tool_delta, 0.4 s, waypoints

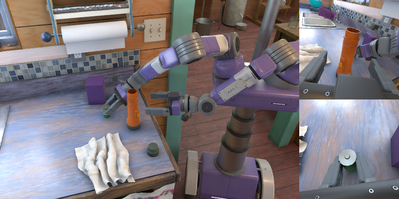R -189 726 907, -72 62 -33, -42 0 91, 31. L 7 621 818, -97 14 21, 21 0 98, 94. Camera 1676, 0 59 80, 100 0 0

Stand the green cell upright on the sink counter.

R500500500500500500518 L500499500500500500500
